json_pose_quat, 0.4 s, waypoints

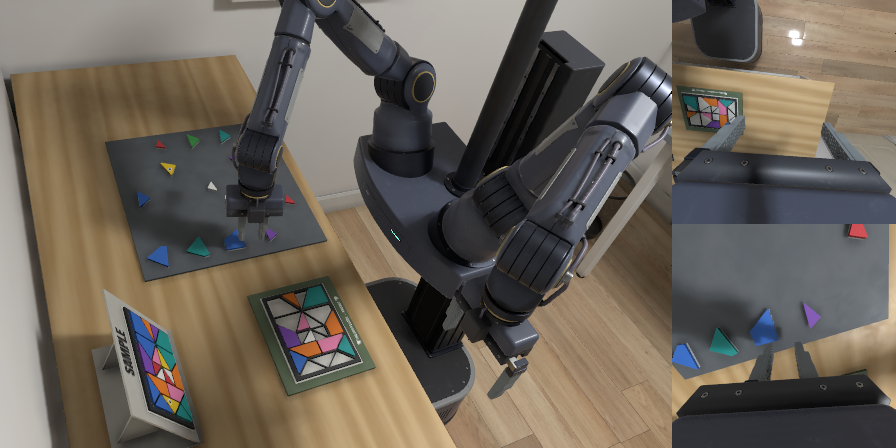R 475 -38 56, 0 1 -100, -97 26 0, 30. L 330 461 273, 0 0 -100, 0 100 0, 110. Base. Camera 825 749 1000, -40 -57 -71, -89 42 16
{"right": {"position": [0.475, -0.038, 0.056], "rotation": [0.004, -0.607, 0.794, 0.002], "gripper": 0.030}, "left": {"position": [0.330, 0.461, 0.273], "rotation": [0.001, 0.000, -1.000, 0.001], "gripper": 0.110}, "base": [0.000, 0.000, 0.000]}

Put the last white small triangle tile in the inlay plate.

{"right": {"position": [0.493, -0.184, 0.046], "rotation": [0.000, -0.724, 0.690, 0.003]}, "left": {"rotation": [0.001, 0.000, -1.000, 0.000]}, "base": [0.000, 0.000, 0.001]}
